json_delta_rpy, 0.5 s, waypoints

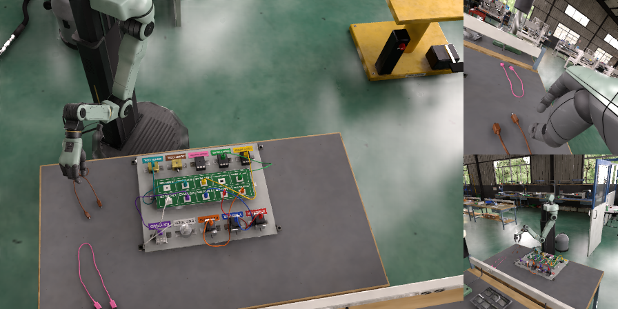R 128 -611 948, 26 -29 -92, 18 -92 34, 12, tips 19 35 149, 20 78 150, 8 53 90, -14 48 80. Base. Camera 902 -1220 2754, -13 47 -87, 92 39 8

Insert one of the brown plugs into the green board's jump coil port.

{"arm": {"position": {"x": 25.0, "y": -9.2, "z": -69.0}, "rotation": {"roll": 14.5, "pitch": -20.6, "yaw": -22.4}, "thumb": {"thumb_x": 0.1, "thumb_y": -0.3, "thumb_z": 0.1}, "index": {"index_x": -0.7, "index_y": -0.1, "index_z": 0.2}, "middle": {"middle_x": -0.1, "middle_y": -0.1, "middle_z": 0.7}, "ring": {"ring_x": 0.0, "ring_y": 0.0, "ring_z": 0.5}}}
